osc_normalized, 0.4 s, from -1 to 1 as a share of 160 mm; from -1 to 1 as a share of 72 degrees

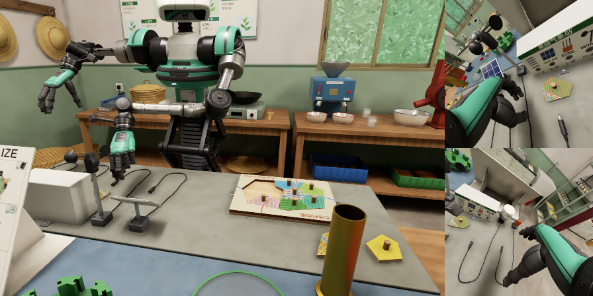R 431 -317 264, 1 0 -100, 98 -21 0, 96, tips 15 -12 123, 21 106 124, 4 106 125, -13 107 122, -28 104 102. L 523 -39 77, -1 1 -100, -92 -40 0, 32, tips 15 -23 124, 24 -70 126, 7 -70 126, -10 -40 66, -21 -39 60. Base. Camera 1165 492 445, -90 -26 -35, -27 96 -1

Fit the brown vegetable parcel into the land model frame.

[0.000, 0.000, 0.000, 0.000, 0.000, 0.000, -1.00, 0.000, 0.000, 0.000, 0.000, 0.000, 0.000, 0.000, 0.000, 0.000, 0.000, 0.000, 0.000, 0.000, 0.000, 0.000, 0.240, -0.403, -0.036, -0.003, -0.001, -0.152, 0.33, 0.000, 0.000, 0.000, 0.000, 0.000, 0.000, 0.000, 0.000, 0.000, 0.000, 0.000, 0.000, 0.000, 0.000, 0.000, 0.000, 0.000, 0.000]
